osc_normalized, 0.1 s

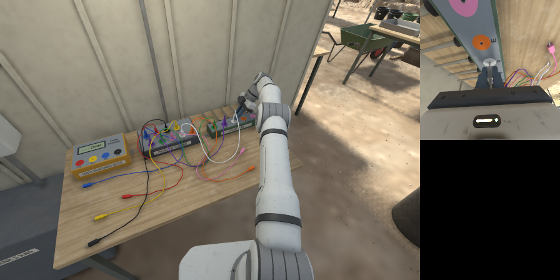R 783 -73 84, -6 50 -86, -99 -14 -1, 12. Base. Camera 4 142 732, 69 -7 -72, -9 -100 0

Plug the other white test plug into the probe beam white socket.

[0.000, 0.003, -0.013, 0.000, 0.000, 0.000, 1.00, 0.000, 0.000, 0.000]
